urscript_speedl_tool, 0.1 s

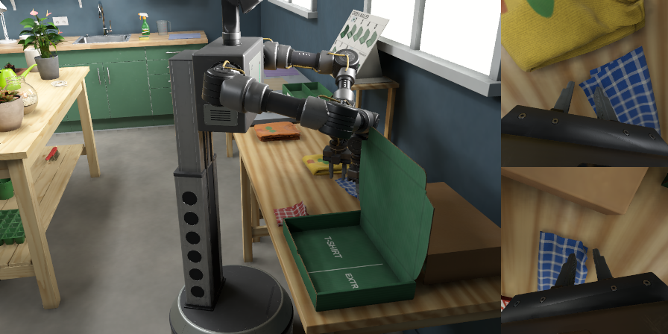R 391 799 1523, 14 99 2, -75 12 -66, 31. L 329 812 1709, 5 99 10, 91 0 -41, 38. Base. Camera 1658, -1 41 91, 100 2 0

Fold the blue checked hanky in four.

speedl(in_tool([-0.007, 0.006, 0.042, 0.00, 0.00, 0.00]), a=5) # right
rq_move(183) # right
speedl(in_tool([-0.004, -0.001, 0.025, 0.00, 0.00, 0.00]), a=5) # left
rq_move(168) # left
set_base([0.000, 0.000, 0.00])
